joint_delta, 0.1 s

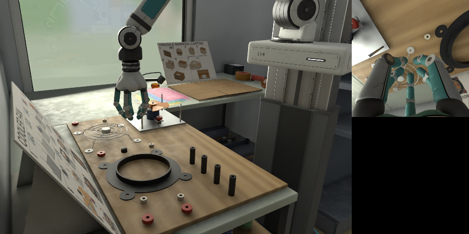R joints 32 48 94 -1 38 -29, 541 -299 934, -1 0 -100, 100 -5 -1, 32, tips 0 -24 147, 22 -7 147, 14 19 146, -14 19 147, -22 -7 147. Torso joints 809. Base. Camera 1072 445 1243, -66 -67 -33, -71 70 1

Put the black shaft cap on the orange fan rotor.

R484510485507500490500t500500500i500500500m500500500r500500501l500500500
